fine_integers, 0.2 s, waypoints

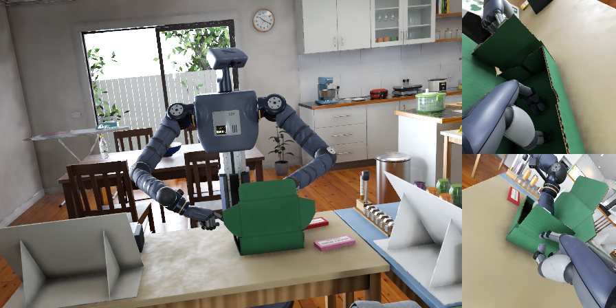R 519 -71 67, 2 25 -97, 7 96 26, 0, tips 33 78 94, 34 121 116, 5 40 64, -10 38 59, -22 38 55. L 484 142 16, 0 3 -100, -35 94 3, 35, tips 11 -12 124, 23 -61 123, 6 -64 124, -10 -43 56, -22 -42 51. Base. Camera 1851 111 659, -98 -6 -21, -4 99 -9
51859,-7052,6652,1099,31030,4022,0,3305,7757,9436,3362,12100,11572,520,4009,6415,-1006,3753,5892,-2210,3771,5480,48438,14227,1584,-5591,30809,498,3549,1128,-1246,12447,2284,-6147,12312,608,-6443,12355,-1019,-4262,5604,-2196,-4217,5086,0,0,0

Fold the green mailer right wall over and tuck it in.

52204,-6483,6486,1070,31075,4003,0,3311,7769,9422,2960,11388,11927,522,4011,6407,-1025,3776,5905,-2190,3773,5476,48056,13984,-419,-5500,30933,18,2019,1523,-3292,12202,2362,-6597,12417,607,-6526,12353,-991,-4280,5608,-2157,-4221,5075,4,0,-8
